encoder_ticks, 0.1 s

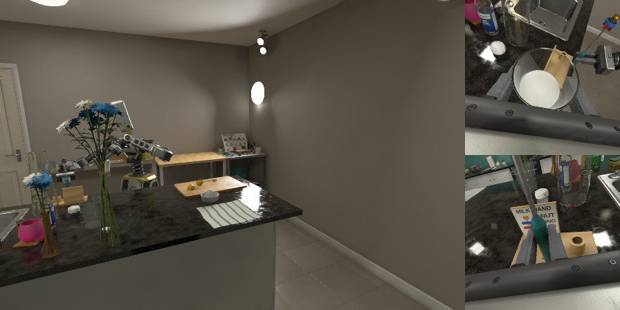R joints 47 35 -49 86 -81 31 -46, 595 -56 122, 52 82 -25, 84 -54 0, 19. L joints 71 61 -46 123 -108 69 29, 493 182 288, 71 -41 -58, -50 -87 0, 73. Torso joints 466. Base. Camera 1730 1579 608, -92 -34 -18, -35 94 -1
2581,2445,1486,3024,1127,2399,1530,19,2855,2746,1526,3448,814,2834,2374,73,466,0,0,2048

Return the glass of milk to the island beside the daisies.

2592,2426,1494,2987,1143,2415,1503,0,2856,2747,1528,3449,815,2834,2374,63,467,0,0,2048
